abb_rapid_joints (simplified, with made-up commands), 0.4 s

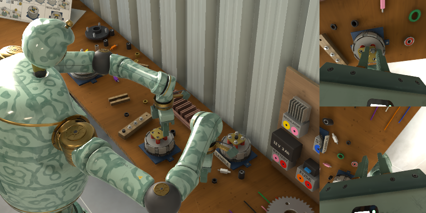R joints 107 82 -96 118 -124 112 44, 401 -403 151, -1 0 -100, -71 -71 0, 26. L joints 84 -10 -79 73 114 -123 -79, 447 -119 98, 0 0 -100, -38 -93 0, 20. Torso joints 286. Base. Camera -287 -1234 1363, 41 64 -65, 82 -57 -4
T_ROB_R: MoveAbsJ [107.3,82.1,-95.7,117.8,-124.3,111.6,44.1], v10, fine, tool0;
T_ROB_R: g_MoveTo 26.0;
T_ROB_L: MoveAbsJ [84.3,-10.2,-78.5,73.3,113.7,-122.8,-79.2], v10, fine, tool0;
T_ROB_L: g_MoveTo 19.5;
Set_torso [286.3];
Set_base [0.0,0.0,0.0];

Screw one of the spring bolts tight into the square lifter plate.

T_ROB_R: MoveAbsJ [107.3,82.2,-95.7,117.7,-124.3,111.7,44.0], v10, fine, tool0;
T_ROB_L: MoveAbsJ [90.0,-9.4,-85.6,73.3,116.7,-113.6,-31.1], v80, fine, tool0;
